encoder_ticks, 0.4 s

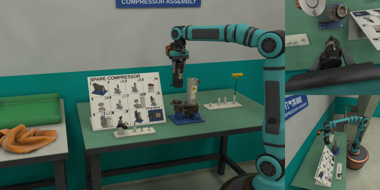R joints -18 3 91 0 85 21, 662 198 1005, 0 0 -100, 5 100 0, 54. Camera -814 1163 1444, 85 -42 -32, -44 -90 0
1840,2085,3088,2048,3016,2287,54

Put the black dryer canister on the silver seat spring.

1782,2051,3096,2045,3041,2801,44
